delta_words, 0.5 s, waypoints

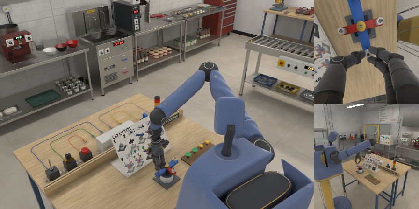R -6 1199 1207, 5 100 -6, 44 -7 -89, 5, tips 0 -14 176, 15 14 178, -15 13 178. Base. Camera 1372, 0 53 85, 100 1 0

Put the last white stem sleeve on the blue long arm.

R right 1 down 12 tipaway 0 close 5t500507497i500492497m500494498 B500500500
